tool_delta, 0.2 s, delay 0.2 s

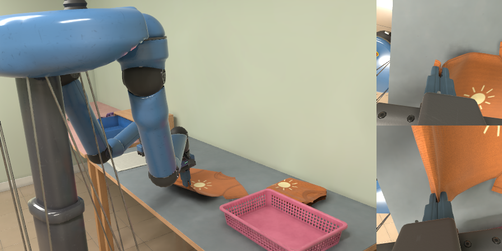R -46 648 1497, 9 99 12, 79 -14 59, 4. L -220 647 1723, 7 99 8, 80 -10 59, 4. Base. Camera 759, -2 25 97, 100 6 0

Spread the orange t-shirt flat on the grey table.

R493517442485507505496 L492521442486503505501
